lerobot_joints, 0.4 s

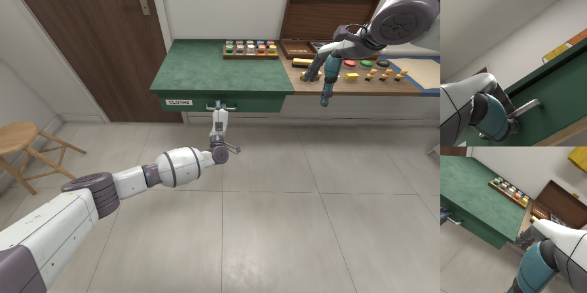R joints 136 67 -94 118 -113 71 -126, 734 -304 923, -2 0 -100, 100 0 -2, 119, tips 21 -13 152, 30 130 154, 6 130 154. L joints 81 23 -80 80 -77 -72 120, 900 3 711, 99 0 -15, -15 -1 -99, 0, tips 19 -51 152, 27 -62 154, 6 -59 152. Torso joints 280. Base. Camera 252 1 1222, 62 1 -79, 2 -100 0
{"right_j1.pos": 135.9, "right_j2.pos": 67.4, "right_j3.pos": -93.9, "right_j4.pos": 117.5, "right_j5.pos": -112.9, "right_j6.pos": 70.5, "right_j7.pos": -125.7, "right_grip.pos": 100, "right_thumb_x.pos": 21.0, "right_thumb_y.pos": -13.4, "right_thumb_z.pos": 151.9, "right_index_x.pos": 29.9, "right_index_y.pos": 129.6, "right_index_z.pos": 153.6, "right_middle_x.pos": 5.8, "right_middle_y.pos": 129.8, "right_middle_z.pos": 154.5, "left_j1.pos": 80.8, "left_j2.pos": 23.2, "left_j3.pos": -79.9, "left_j4.pos": 80.2, "left_j5.pos": -77.0, "left_j6.pos": -71.8, "left_j7.pos": 120.1, "left_grip.pos": 0, "left_thumb_x.pos": 19.1, "left_thumb_y.pos": -50.6, "left_thumb_z.pos": 151.6, "left_index_x.pos": 26.8, "left_index_y.pos": -62.1, "left_index_z.pos": 154.3, "left_middle_x.pos": 5.8, "left_middle_y.pos": -58.6, "left_middle_z.pos": 151.9, "t1.pos": 280.0, "forward.pos": 0.0, "left.pos": 0.0, "turn_left.pos": 0.0}

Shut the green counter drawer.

{"right_j1.pos": 135.8, "right_j2.pos": 67.3, "right_j3.pos": -93.9, "right_j4.pos": 117.4, "right_j5.pos": -112.9, "right_j6.pos": 70.4, "right_j7.pos": -125.8, "right_grip.pos": 100, "right_thumb_x.pos": 21.1, "right_thumb_y.pos": -12.5, "right_thumb_z.pos": 152.1, "right_index_x.pos": 29.9, "right_index_y.pos": 129.9, "right_index_z.pos": 153.7, "right_middle_x.pos": 5.8, "right_middle_y.pos": 130.0, "right_middle_z.pos": 154.4, "left_j1.pos": 81.7, "left_j2.pos": 22.1, "left_j3.pos": -80.1, "left_j4.pos": 77.4, "left_j5.pos": -76.7, "left_j6.pos": -71.6, "left_j7.pos": 121.3, "left_grip.pos": 0, "left_thumb_x.pos": 24.5, "left_thumb_y.pos": -74.9, "left_thumb_z.pos": 141.2, "left_index_x.pos": 28.2, "left_index_y.pos": -42.7, "left_index_z.pos": 145.3, "left_middle_x.pos": 6.4, "left_middle_y.pos": -54.0, "left_middle_z.pos": 149.3, "t1.pos": 280.2, "forward.pos": -0.1, "left.pos": 0.0, "turn_left.pos": 0.0}
